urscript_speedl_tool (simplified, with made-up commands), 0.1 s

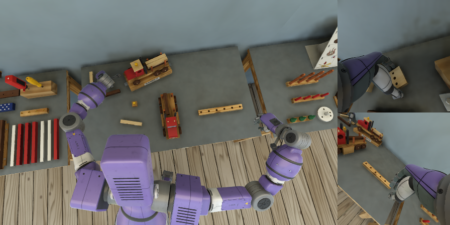R 450 944 174, 0 100 0, -35 0 94, 15, tips 15 32 125, 24 62 126, 6 61 125, -10 41 66. L -410 1166 512, 0 100 0, 65 0 -76, 75, tips 15 -1 125, 24 -91 126, 7 -92 126, -10 -40 66. Base. Camera 1181, 0 97 25, 100 0 0

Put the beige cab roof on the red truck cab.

right: speedl(in_tool([0.000, 0.000, 0.000, 0.00, 0.00, 0.00]), a=5)
right: rq_move(214)
right: set_thumb([0.000, 0.000, 0.000])
right: set_index([0.000, 0.000, 0.000])
right: set_middle([0.000, 0.000, 0.000])
right: set_ring([0.000, 0.000, 0.000])
left: speedl(in_tool([0.000, 0.000, 0.000, 0.00, 0.00, 0.00]), a=5)
left: rq_move(74)
left: set_thumb([0.000, 0.000, 0.000])
left: set_index([0.000, 0.000, 0.000])
left: set_middle([0.000, 0.000, 0.000])
left: set_ring([0.000, 0.000, 0.000])
set_base([0.000, 0.000, 0.00])
